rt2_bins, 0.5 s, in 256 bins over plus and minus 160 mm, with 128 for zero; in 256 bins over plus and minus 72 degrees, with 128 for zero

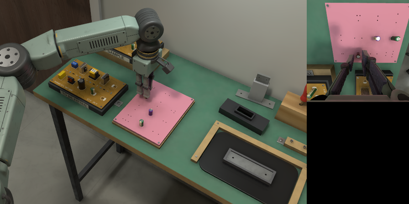R 801 104 923, 0 0 -100, -98 -22 0, 22. Camera 250 -435 1728, 49 45 -75, 71 -71 4

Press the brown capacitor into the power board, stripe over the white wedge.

0 128 128 115 128 128 128 208
